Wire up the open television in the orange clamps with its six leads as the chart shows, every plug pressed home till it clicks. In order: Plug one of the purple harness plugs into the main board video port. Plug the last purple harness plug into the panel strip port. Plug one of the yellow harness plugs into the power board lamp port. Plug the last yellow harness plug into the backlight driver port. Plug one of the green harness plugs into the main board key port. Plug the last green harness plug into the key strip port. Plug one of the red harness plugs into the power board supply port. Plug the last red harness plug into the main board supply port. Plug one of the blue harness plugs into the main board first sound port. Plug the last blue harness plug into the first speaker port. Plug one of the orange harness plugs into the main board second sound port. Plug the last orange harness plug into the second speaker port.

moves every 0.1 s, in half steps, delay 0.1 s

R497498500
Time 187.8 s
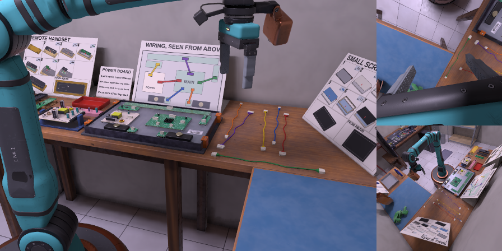C526 R526554429500600500468500595110

B499498503
B495491511
B490482523
B486474534
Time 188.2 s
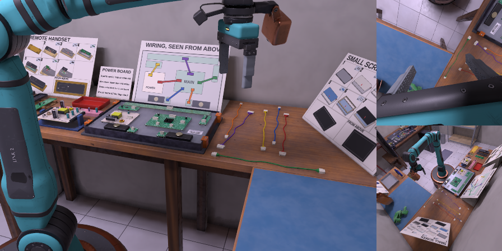C526 R525554430500600500465500594110

B482466545
B478458555
B475451563
B473446570
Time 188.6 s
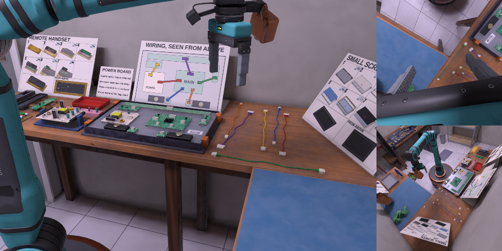C526 R520554433500600500454500589110

B471441575
B470438579
B470437580
B470438580
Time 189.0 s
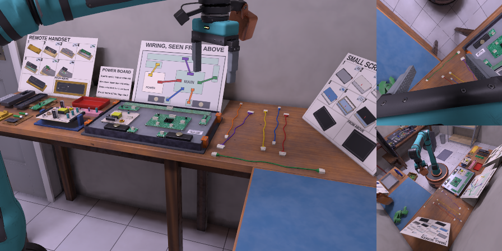C526 R512554437500600500435500576110

B470439579
B471442575
B473446570
B476451563
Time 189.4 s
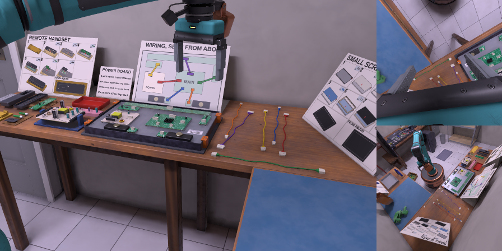C526 R504554439500600500420500560110

B478457555
B482465545
B486474535
B491483523
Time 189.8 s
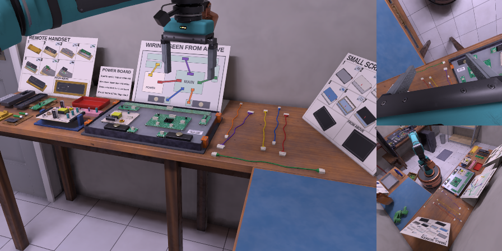C526 R498554439500600500412500547110

B495491512
hold
hold
R504504510501500499460
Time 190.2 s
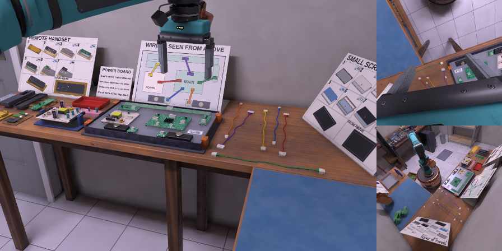C526 R496555439500600500410500544110

R514510523506500497460
R528524548510498496460
R541536569514498494460
R555550592517496492472
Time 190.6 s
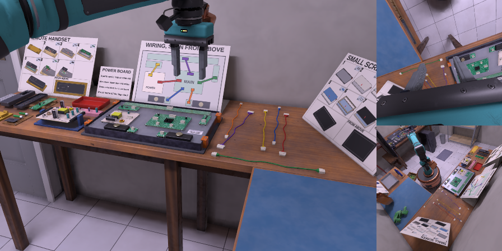C526 R500557445501600504410500543050

R565558605521496490500
R571560613523496489500
R572560615524496490500
R571560616524496490500
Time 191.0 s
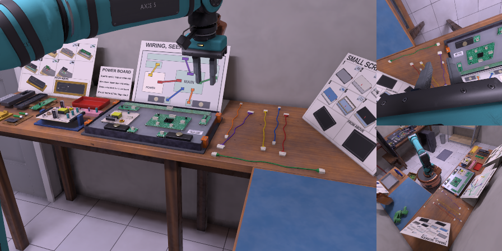C526 R512568464507599516409500541032

R571560616525496489500
R571560616524498487500
R571560616525498489500
R571560616524496490500
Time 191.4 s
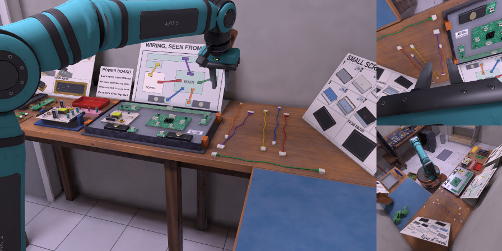C526 R525580485512595530408500539032

R571560616524496490500
R571560616524498490500
R568560616523498489500
R564558620520502492500
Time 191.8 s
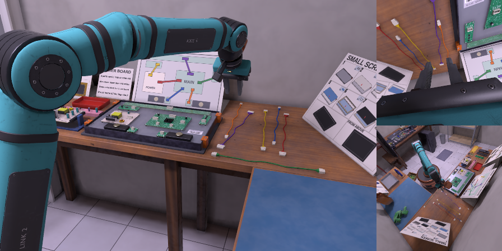C526 R540593509517588544407499537032

R559556622517506492500
R556558625514510494500
R552558623511514494500
R548560616513512493500
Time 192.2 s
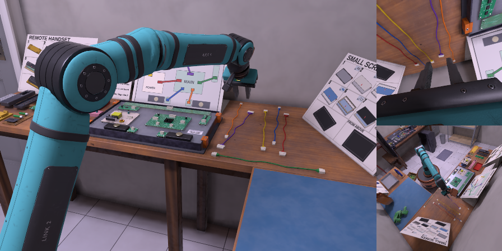C526 R551604531523583550409499542032

R542560605514510492500
R538558586514506492500
R531552568514504492500
R521540547511502494500
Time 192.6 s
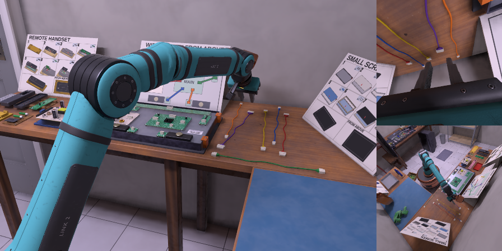C526 R559615548529578555411500546032

R513524530510500496500
R506508514
hold
R499498501
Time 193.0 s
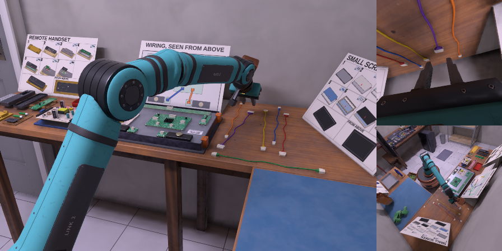C526 R561619552530575558411500546032

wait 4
R496494499
R494494497
hold
R496496499
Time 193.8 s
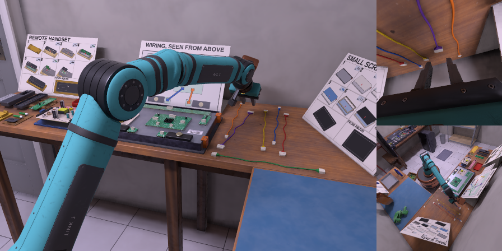C526 R560618552530575558411499546032

R497496500
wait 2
R501504504503500497500
R504516513504500496500
R510534521510500493500
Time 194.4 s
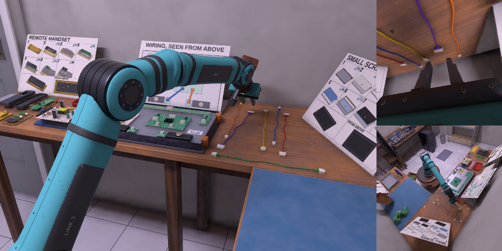C526 R561619553531575559411500546032

R513548530513502493500
R514550528513502493500
R513542527
R508530520506500497500
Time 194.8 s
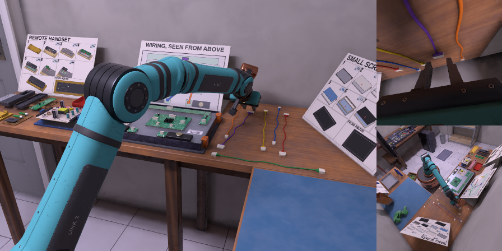C526 R563628558534569564412500547032

R506518514
R501508507
hold
hold
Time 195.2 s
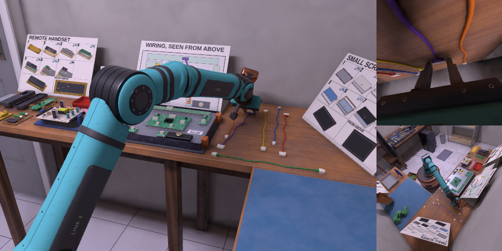C526 R564631560534568565412500547032

R497496500500500500468
hold
hold
hold
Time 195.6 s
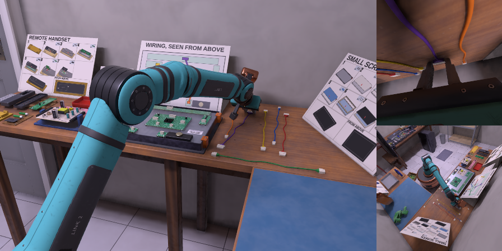C526 R564631560534568565412500547026

R499496499
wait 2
R497484497
R496468493497500500500
R493436487494500503500
R489408483490500504500
R489404483490500504500
